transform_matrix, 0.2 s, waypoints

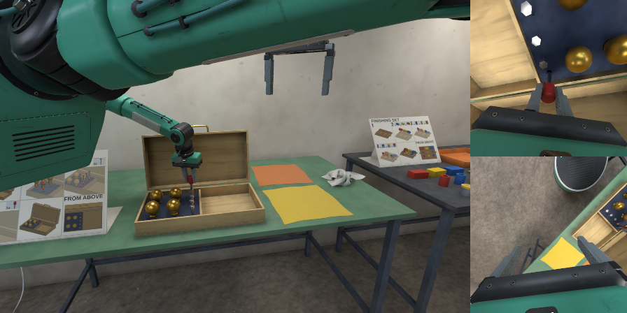R 406 -435 477, 0 0 -100, 0 100 0, 110. L 573 32 111, 21 6 -98, -27 96 0, 25. Base. Camera -116 -583 494, 82 48 -30, 50 -87 -2
right matrix: -1.000 0.000 -0.002 0.406 0.000 1.000 0.002 -0.435 0.002 0.002 -1.000 0.477; gripper: 0.110
left matrix: -0.941 -0.268 0.207 0.573 -0.261 0.963 0.059 0.032 -0.215 0.001 -0.977 0.111; gripper: 0.025
base: 0.000 0.000 0.000

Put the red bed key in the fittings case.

right matrix: -1.000 0.000 -0.001 0.406 0.000 1.000 0.001 -0.435 0.001 0.001 -1.000 0.477
left matrix: -0.941 -0.268 0.209 0.573 -0.261 0.964 0.058 0.032 -0.216 0.000 -0.976 0.108; gripper: 0.018
